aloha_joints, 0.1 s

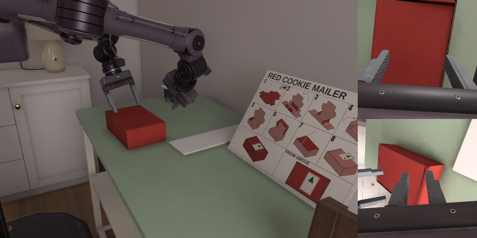R joints 78 65 -94 76 -59 41 90, 524 -310 161, 8 70 -71, 30 -69 -65, 25. L joints 64 8 -82 92 -67 -31 71, 419 -152 124, 17 -39 -91, -98 -6 -16, 84. Torso joints 740. Base. Camera 56 -1140 475, 48 80 -37, 86 -51 0
[1.113, 0.145, -1.430, 1.608, -1.163, -0.535, 1.242, 0.76, 1.365, 1.140, -1.634, 1.320, -1.034, 0.718, 1.577, 0.23, 0.740, 0.000, 0.000, 0.000]

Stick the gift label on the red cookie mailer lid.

[1.144, 0.256, -1.415, 1.644, -1.152, -0.521, 1.152, 0.40, 1.425, 1.153, -1.681, 1.389, -1.068, 0.663, 1.350, 0.24, 0.740, 0.000, 0.000, 0.000]
